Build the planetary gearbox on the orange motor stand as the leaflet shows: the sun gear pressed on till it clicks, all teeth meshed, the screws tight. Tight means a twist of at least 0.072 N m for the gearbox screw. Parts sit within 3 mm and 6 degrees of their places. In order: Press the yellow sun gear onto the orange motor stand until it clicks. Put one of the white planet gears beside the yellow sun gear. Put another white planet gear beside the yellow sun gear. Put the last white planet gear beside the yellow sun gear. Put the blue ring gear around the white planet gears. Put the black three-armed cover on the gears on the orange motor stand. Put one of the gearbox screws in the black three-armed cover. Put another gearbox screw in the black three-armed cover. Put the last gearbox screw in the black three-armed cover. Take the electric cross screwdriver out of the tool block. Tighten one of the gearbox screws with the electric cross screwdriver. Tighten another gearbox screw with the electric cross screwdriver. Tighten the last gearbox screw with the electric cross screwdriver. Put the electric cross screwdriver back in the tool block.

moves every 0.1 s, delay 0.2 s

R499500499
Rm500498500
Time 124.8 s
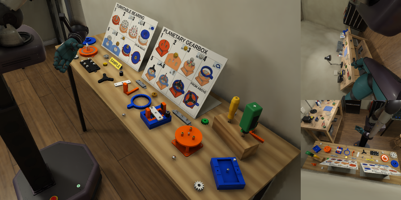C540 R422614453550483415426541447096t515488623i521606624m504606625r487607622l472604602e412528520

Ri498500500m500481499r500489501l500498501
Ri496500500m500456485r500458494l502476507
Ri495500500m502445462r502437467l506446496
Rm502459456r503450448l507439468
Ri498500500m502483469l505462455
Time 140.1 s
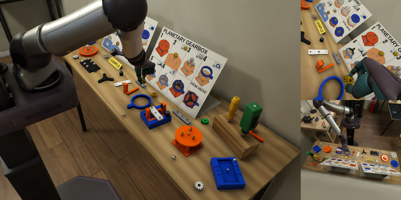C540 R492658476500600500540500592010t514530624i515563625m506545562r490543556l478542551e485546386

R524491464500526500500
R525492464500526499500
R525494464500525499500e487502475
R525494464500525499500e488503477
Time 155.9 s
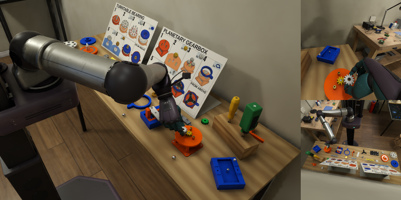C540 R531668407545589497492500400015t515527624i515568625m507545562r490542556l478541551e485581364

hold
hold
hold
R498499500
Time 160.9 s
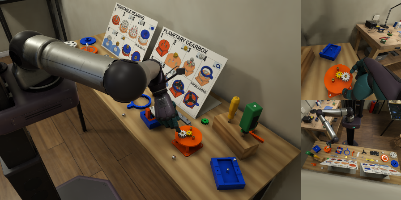C540 R526665413545589504500504400031t515515624i515578625m506544574r490541566l478539560e485580363

R451489552509480500500e508500514
R451492553509479501500e510503518
R451493553508479502500e512507521
R451494553508479502500e513510527
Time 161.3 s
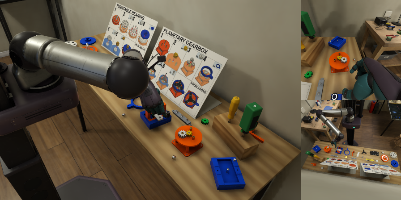C540 R512660430543588520519513403031t515515624i515578625m506544574r490541566l478539560e486579365

R451495553507480502500e516510532
R451496553507480502500e516511539
R452497554506480502500e517513544
R452498554506480502500e515515549
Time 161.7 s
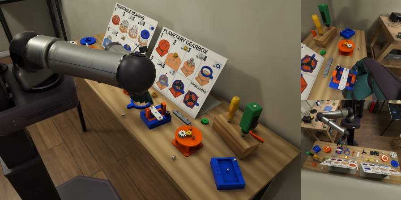C540 R496659448535586536540521411031t515515624i515578625m506544574r490541566l478539560e491582373

R452497554505480502500e514515553
R451498554505480502500e512514556
R452498554504481502500e509513561
R452499554503481502500e505512565
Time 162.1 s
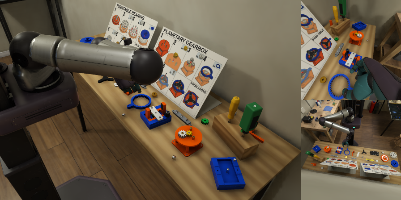C540 R481658466524585548557527423031t515515624i515578625m506544574r490541566l478539560e496586388

R452500554502482502500e501512568
R452500554502482501500e497507570
R451501554502483501500e493493574
R451501554501483500500
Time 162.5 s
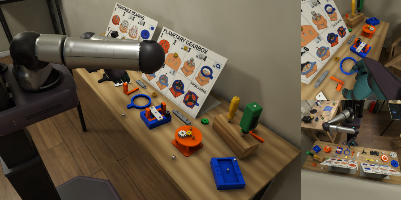C540 R466658483512583554571531437031t515515624i515578625m506544574r490541566l478539560e498590408

R451501555501483500500
R452502555500483499500
R452502555500484499500e474505565
R452502555499484498500e470506563
